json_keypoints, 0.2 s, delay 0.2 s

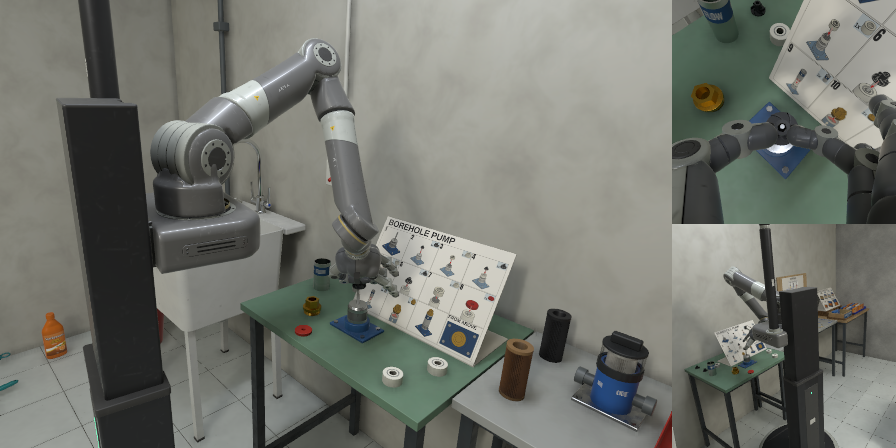R 499 41 150, 44 48 -76, 77 -63 5, 8, tips 0 -19 158, 30 95 176, 0 13 160, -30 95 176. Base. Camera -174 -838 659, 53 79 -30, 84 -55 4
{"arm": {"points": [446.3, -16.4, 240.9, 488.3, 50.0, 149.0, 510.2, 32.1, 150.5], "thumb": [0.0, -18.7, 157.9], "index": [30.3, 95.2, 175.8], "middle": [0.0, 12.9, 159.9], "ring": [-30.3, 95.3, 175.8]}, "base": [0.0, 0.0, 0.000]}

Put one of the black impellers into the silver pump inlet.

{"arm": {"points": [445.9, -16.1, 197.1, 491.0, 47.5, 105.4, 506.5, 34.9, 106.4], "thumb": [0.0, -15.2, 156.0], "middle": [0.0, 7.1, 156.8], "ring": [-30.3, 95.2, 175.8]}, "base": [0.2, 0.0, 0.000]}
